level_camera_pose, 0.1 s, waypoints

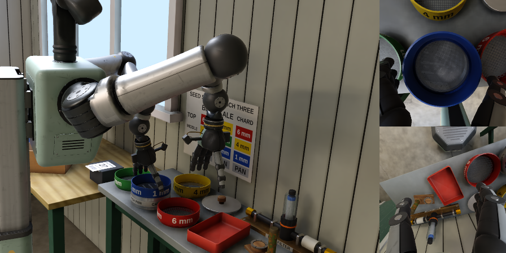R 90 480 1238, 0 100 0, -43 0 90, 126, tips 0 -75 145, 23 74 147, 0 74 147, -23 74 147. L -113 636 1526, 20 97 12, 49 0 -87, 126, tips 0 95 131, 23 -94 134, 0 -94 134, -23 -94 134. Base. Camera 720, 2 26 97, 100 -6 0
R523620560500600500457500590126t500500500i500500500m500500500r500500500 L472659632520597512549500413126t500500500i500500500m500500500r500500500 B500500500

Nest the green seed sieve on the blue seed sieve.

L471654633521597513549501413126t500503498i500497498m500497498r500497498
